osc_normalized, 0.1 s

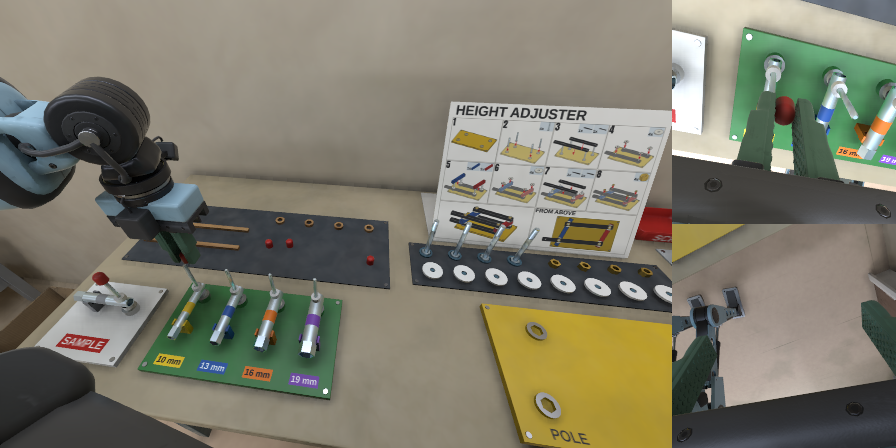R 322 -500 1098, 0 0 -100, 0 -100 0, 110. L 396 336 933, 0 0 -100, 19 -98 0, 14. Base. Head 18 43. Camera 215 26 1245, 70 23 -68, 31 -95 0

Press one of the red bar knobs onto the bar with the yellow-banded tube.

[0.000, 0.000, 0.000, 0.000, 0.000, 0.000, -1.00, -0.009, 0.014, -0.014, 0.000, 0.000, 0.000, 1.00, 0.000, 0.000, 0.000, 0.000, 0.000]
